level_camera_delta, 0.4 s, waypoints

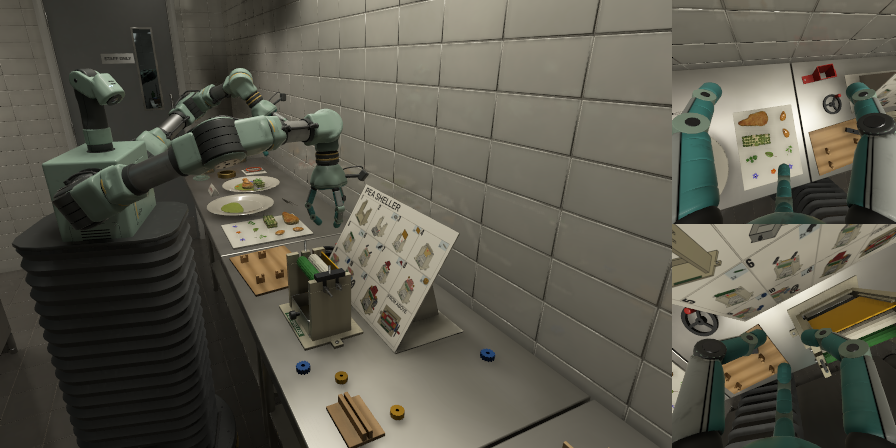R -20 400 1048, 4 100 -5, -54 -3 -84, 46, tips 0 -31 147, 27 15 146, -27 16 147. L -194 271 1536, 57 82 -2, 60 -44 -67, 142, tips 0 82 147, 71 -41 147, -71 -41 147. Base. Camera 618, -1 37 93, 100 2 0

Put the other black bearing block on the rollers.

R463546559500405505499t500500499i500500500m500500500 L500500499500500500500 B499500500
